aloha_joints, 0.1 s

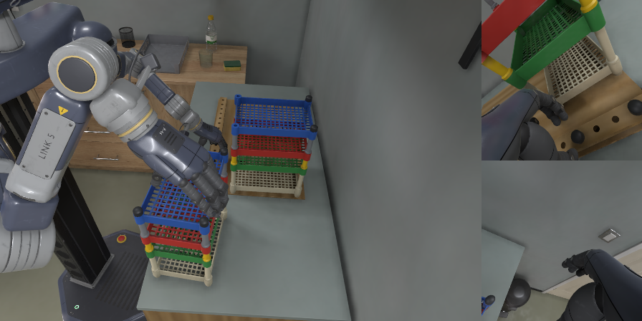R joints 29 102 -37 71 56 -113 27, 561 -209 524, 0 0 -100, 100 0 0, 96, tips 15 -12 123, 21 106 124, 4 106 125, -13 107 122, -28 104 102. L joints 98 59 -119 119 17 -62 61, 388 324 68, 0 0 -100, -94 -33 0, 42, tips 16 -18 124, 24 -75 125, 7 -75 126, -10 -41 66, -21 -39 59. Torso joints 644. Base. Camera 733 -520 945, -19 68 -71, 95 30 4
[1.710, 1.036, -2.083, 2.071, 0.290, -1.077, 1.071, 0.44, 0.016, -0.018, 0.124, 0.024, -0.075, 0.125, 0.007, -0.075, 0.126, -0.010, -0.041, 0.066, -0.021, -0.039, 0.059, 0.500, 1.772, -0.642, 1.243, 0.980, -1.976, 0.474, 1.00, 0.015, -0.012, 0.123, 0.021, 0.106, 0.124, 0.004, 0.106, 0.125, -0.013, 0.107, 0.122, -0.028, 0.104, 0.102, 0.644, 0.000, 0.000, 0.000]

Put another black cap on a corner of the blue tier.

[1.707, 1.025, -2.090, 2.058, 0.278, -1.070, 1.073, 0.37, 0.015, -0.023, 0.124, 0.024, -0.071, 0.125, 0.007, -0.069, 0.126, -0.010, -0.040, 0.066, -0.021, -0.039, 0.059, 0.500, 1.773, -0.642, 1.242, 0.980, -1.976, 0.474, 1.00, 0.015, -0.012, 0.123, 0.021, 0.106, 0.124, 0.004, 0.106, 0.125, -0.013, 0.107, 0.122, -0.028, 0.104, 0.102, 0.644, 0.000, 0.000, 0.000]
